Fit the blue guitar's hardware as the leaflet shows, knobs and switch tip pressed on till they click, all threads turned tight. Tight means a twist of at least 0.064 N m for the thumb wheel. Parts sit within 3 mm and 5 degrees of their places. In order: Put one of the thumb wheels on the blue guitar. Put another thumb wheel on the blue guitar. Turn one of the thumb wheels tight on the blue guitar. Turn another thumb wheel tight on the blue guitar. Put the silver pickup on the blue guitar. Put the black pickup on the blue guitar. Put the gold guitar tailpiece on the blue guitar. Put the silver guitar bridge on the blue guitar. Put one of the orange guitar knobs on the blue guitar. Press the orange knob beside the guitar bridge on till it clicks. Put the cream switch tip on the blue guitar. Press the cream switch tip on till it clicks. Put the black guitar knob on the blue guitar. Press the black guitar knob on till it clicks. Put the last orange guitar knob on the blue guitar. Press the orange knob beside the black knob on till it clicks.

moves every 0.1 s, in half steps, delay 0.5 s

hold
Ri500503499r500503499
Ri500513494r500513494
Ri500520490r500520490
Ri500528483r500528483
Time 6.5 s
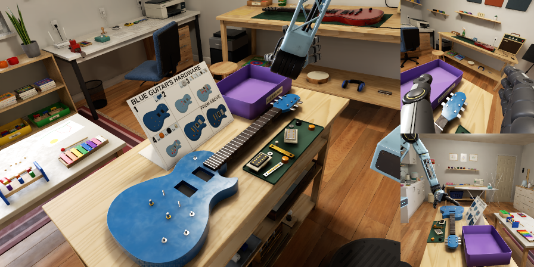C536 R574596507530524592595481474152t500408676i530590678m500590678r470590678e595473426

Ri500522485r500522485
Ri500512491r500512491
Ri500506495r500506495
Ri500503497r500503497
hold
Rt500504500m500497500
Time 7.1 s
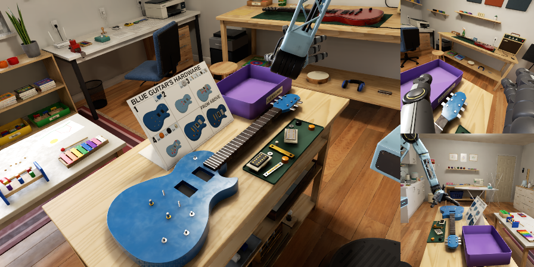C536 R574596507530524592595482474152t500407676i530615665m500590678r470615665e595473426

R501504499499502501500t500507500m500493500
R503508497496504501500t500510500m500490500
R504514496493504501500t500510500m500490500
R506518492490506504500t500510499m500490499
R507524487487506507500t500508499m500490499
R507528484484508507500t500507499m500489499
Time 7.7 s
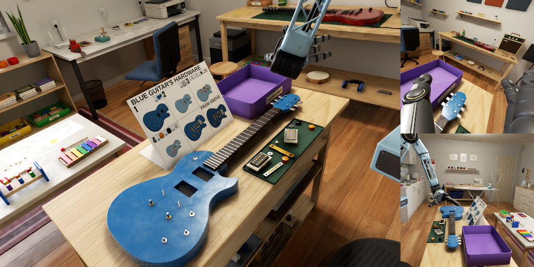C536 R574596507530524592595482474152t500408676i530621660m500589678r470621660e595473426

R507534482483510508500t500506500m500489500
R506540477480512511500t500507500m500489500
R507546473477514511500t500508500m500489500
R507546467476514513500t500508500m500489500
R503546463475516514500t500509500m500489500
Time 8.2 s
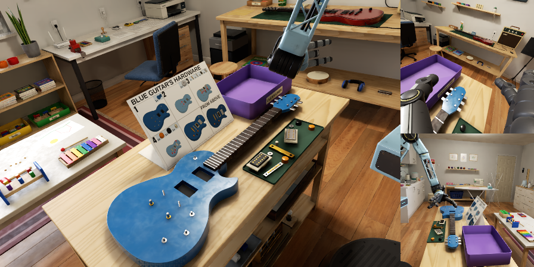C536 R575600505533532589594483471126t500423676i530621660m500573678r470621660e596473426

R499544462473516516500t500509500m500489498
R496544462476516516500t500509500m500488492
R493542459476516516500t500509500m500488488
R490540456476516516500t500509500m500489485
R489536455475516517500t500509500m500490490
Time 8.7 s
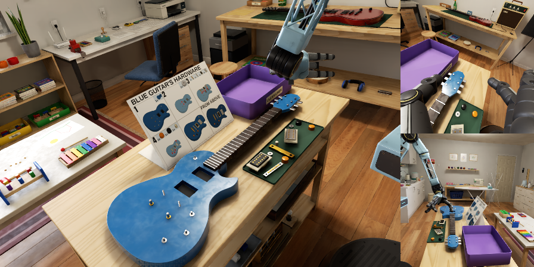C536 R577612498539549578592486463100t500433676i530621660m500556678r470621660e597473428

R486534455476516518500t500510495m500491494
R482530453476518518500t500511490m500490498
R477528452477518517500t500511486m500490500
R476526453479518518500t500510486m500490500
R473524453477518520500t500510490m500495500
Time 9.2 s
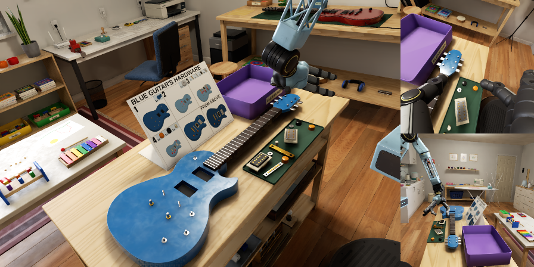C536 R576623487541569560588489453069t500445676i530621660m500537666r470621660e599473430

R470520453477518520500t500508495m500496500
R467518453479518518500t500507499
R463518455480518520500t500506501
R459516456480518520500t500506501
R458516458480520520500t500506500
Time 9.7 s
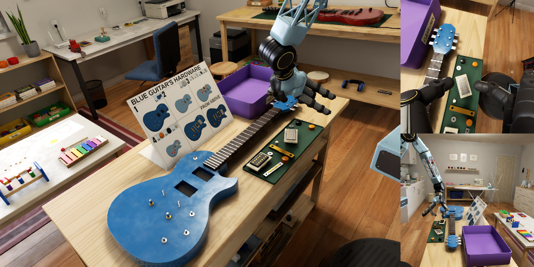C536 R571632474536585539581492441037t500462663i530621660m500522660r470621660e601473433

R456516459480520520500t500505500
R458516463483518520500t500505500
R460516469484518518500t500500499m500499499
R465524473486516517500t500503498i500502498m500493497r500502498
R467534479489512514500t500501500i500504496m500499500r500504496
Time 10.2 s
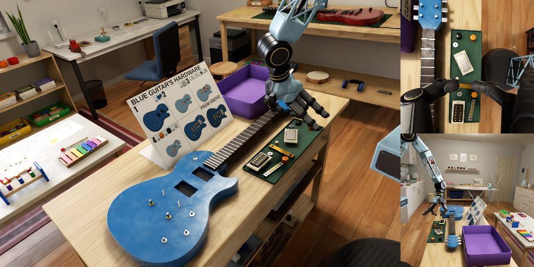C536 R561637461525595518571494430023t500472658i530621660m500518660r470621660e604473437

R473538484492510511500t500502499i500503497m500497499r500503497
R479538487492508508500t500502501i500505496m500503502r500505496
R486538492493506507500m500503501
R492538494497504506500
R494536497
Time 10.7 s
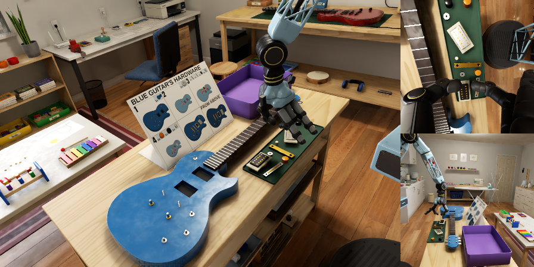C536 R550642452511599501559494420016t500477657i530621661m500517659r470621661e605476443

R497534497
R500528500
R503518500
R500508500
R501504501
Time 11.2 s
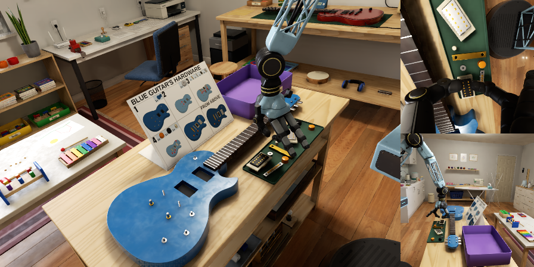C536 R545652449504600495554493416015t500480658i530624657m500518660r470624657e600483450

hold
hold
hold
hold
hold
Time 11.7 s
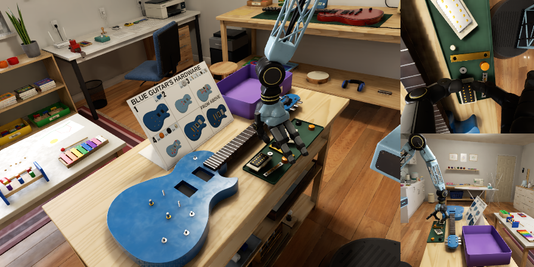C536 R544658448504600495554494416015t500480658i530625657m500518660r470625657e595486451

R500524506500502500500
R503546511500504500500
R501554513
R501546510500502500500
R501536504
R500528503500502500500
R500516500
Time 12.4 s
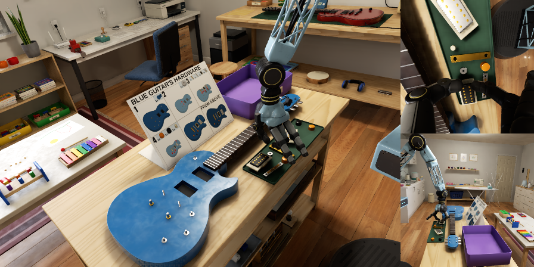C536 R545659449504600495554494416015t500480658i530625657m500518660r470625657e594487452

hold
hold
Rt500502500m500498500
Rt500505500m500495500
Rt500505500m500495500
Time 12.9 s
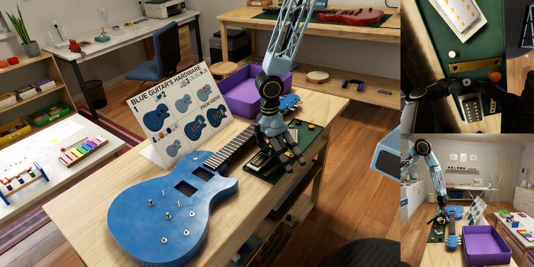C536 R545671451504600494552493415015t500480658i530625657m500518660r470625657e587495456

Rt500500499m500499500
Rt500501498i500498502m500496497r500498502
Rt500502498i500494506m500495497r500494506
Ri500493506r500493506
Rt500503499i500492506r500492506
Ri500492506r500492506
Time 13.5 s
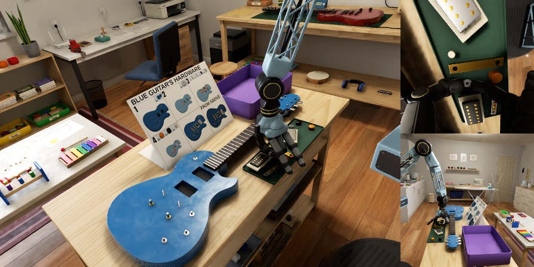C536 R545671451504600494552493415012t500482659i530625657m500517661r470625657e586496456

Ri500492506r500492506
Ri500492505r500492505
R500496500
R500470500i500495503r500495503
R494438497i500495503r500494504
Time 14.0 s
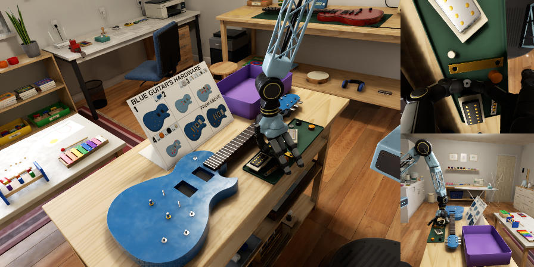C536 R545672451504600494552493415011t500481658i530617664m500516660r470617664e586496456

R479408484
R458400469500502500500
R428416448500514500500
R405440431499530501500
R397468422497550500500
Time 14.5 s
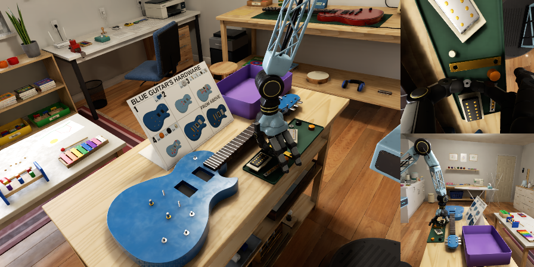C536 R545668451504600494551493414011t500481658i530607670m500516660r470607670e588494455

R398484424499566499500e434504434
R405494428500576500500e431508428
R409498432499578501500e438508426
R414500436499578501500e442510428
R415500438500580503500e445512425
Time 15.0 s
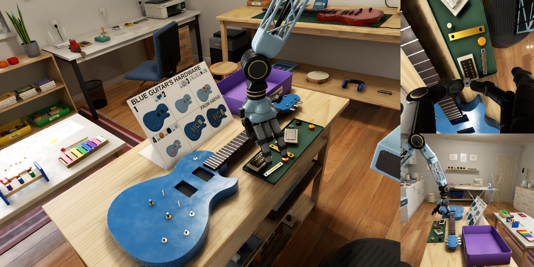C536 R528647439502600494538494408011t500482658i530603672m500516660r470603672e594483445

R415500435501580501500
R415498435501578501500
R417498436499578501500
R417500436499580501500
R414502436501582501500
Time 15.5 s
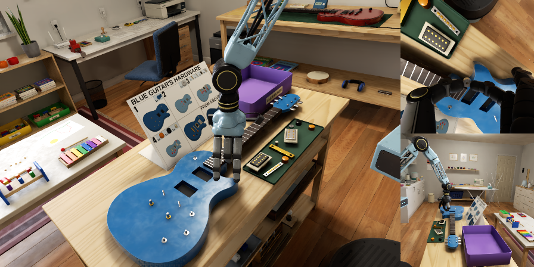C536 R504646421499600493471493405011t500482658i530603672m500516660r470603673e577485427

R411502434501582501500
R417504434501580501500
R422508442500574503500
R446514458500556503500
R470520479499534501500
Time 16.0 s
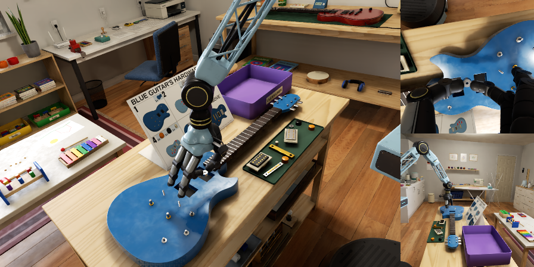C536 R482646405495600496415494448011t500482658i530603672m500516660r470603673e564490407

R492516494500518500500
R497508500501508501500
R499504499
hold
R501500501499500501500
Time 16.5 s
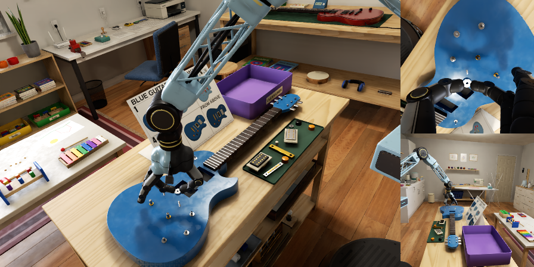C536 R464649391494600501400494508011t500482658i530603672m500516660r470603673e553500385

hold
hold
hold
R503508500501500499500
R506514500
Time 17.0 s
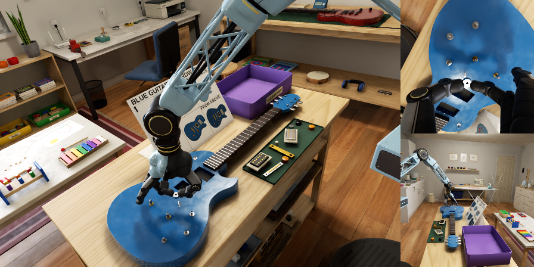C536 R462651390494600501401493513011t500482658i530603672m500516660r470603673e551503382

R504520499
R503522500
R501524499
R500526500
R500526500
R501524501
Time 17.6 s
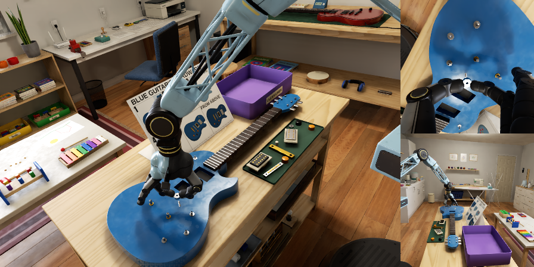C536 R463652390494600501401494513011t500482658i530603672m500516660r470603673e551503382

hold
hold
hold
Rt500502499m500496498
Rt500501500m500499500
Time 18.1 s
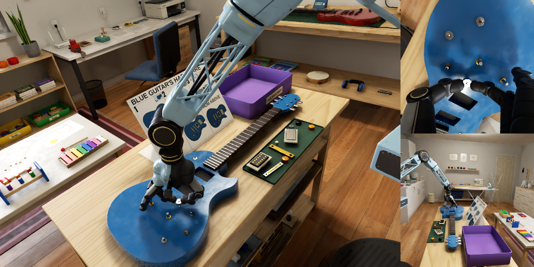C536 R463659390494600501401494513011t500482658i530603672m500516660r470603673e548507382

Rt500499500m500501500
R500500500
Rt500498500m500502500
Rt500498500i500509495r500509494
Ri500515490r500514490
Ri500515490r500515489
R501494501i500511491m500500499r500513490
R504472504i500508494
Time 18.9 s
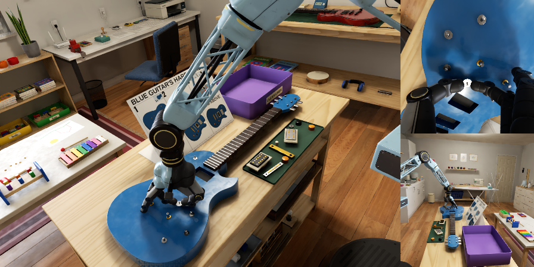C536 R463661390494600501401494513012t500481658i530603672m500517661r470603673e547508382

R510446510r500505496
R535436533500506500500i500503497r500503498e540446506
R564444558500514500500t500502500i500502498m500498500r500502498
R583462578500524500500t500505500m500495500
R592478586499536499500
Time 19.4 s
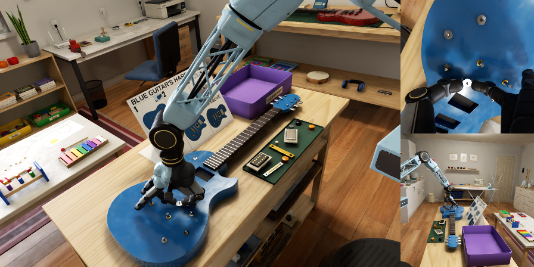C536 R464660390494600501401494513015t500480658i530620661m500518660r470620660e547508382

R596492588500550497500t500502499m500497499r500500501
R595498589500562497500t500509495i500495504m500486492r500496504
R595500589499572499500t500501500i500501500m500499500r500501500
R593500590499578499500t500504498i500498502m500493497r500498502
R595500589501580499500t500498502i500502498m500505504r500502498
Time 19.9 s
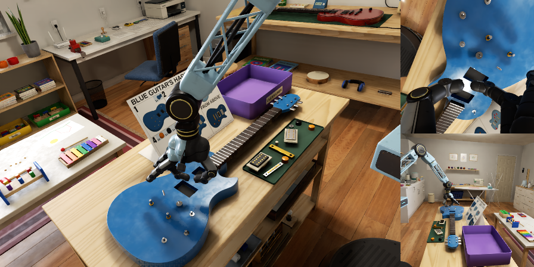C536 R477647403493600502404493526010t500482658i530624657m500515660r470624657e558494386

R595500589501580499500i500501499
R595500589500580500500e511492506
R595500592499582499500r500504496e507496510
R593500588500580497500
R593500588501580499500
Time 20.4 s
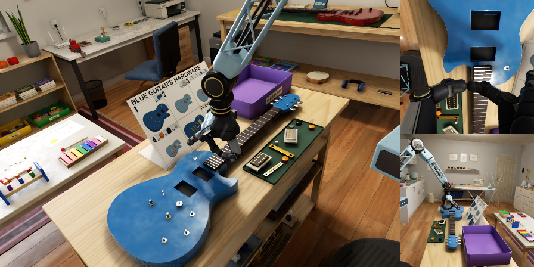C536 R502647426496600504436494577000t500487656i530623658m500508657r470622659e566486391

R595500589501580499500
R596500590500580500500
R595500589500580500500
R595500589500580500500
R593500590501576499500
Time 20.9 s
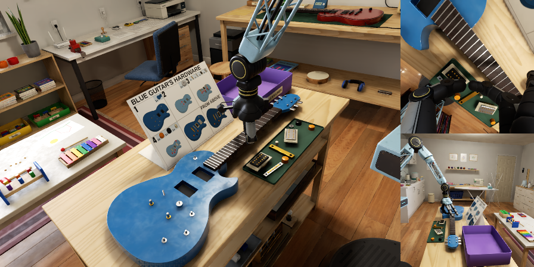C536 R526647449500600505504495600004t500486658i530624657m500512660r470622659e570483394

R596500590500572497500
R596504590500562500500e492520554
R595508589500550500500e496522564
R593522588501536499500
R586536581501524499500
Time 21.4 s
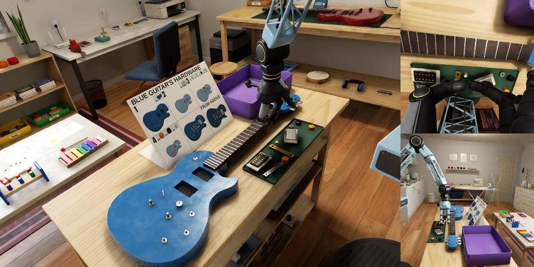C536 R551646472503600504570495571004t500486658i530625657m500512660r470622659e570484404

R566554561501512499500
R544564541
R521556518
R507538507
R501520501
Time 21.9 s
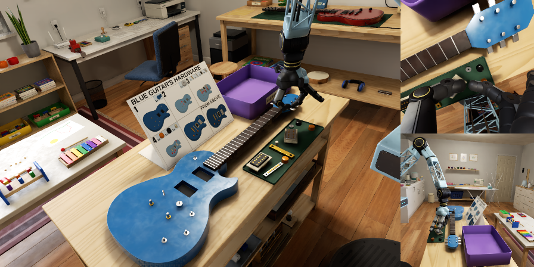C536 R575650495505600501595495532004t500486658i530625657m500512660r470622659e569489420

R500512500
hold
hold
hold
hold
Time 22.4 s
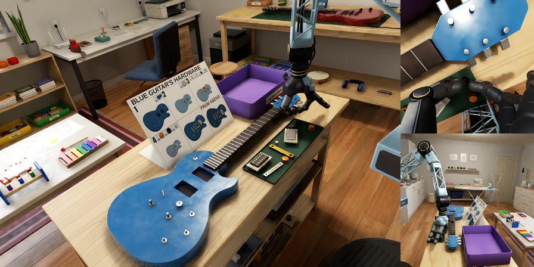C536 R583662503505600501596494529004t500486658i530625657m500512660r470622659e569498437

hold
R499518499
R499532499
R499536496
R501524490
R506512480
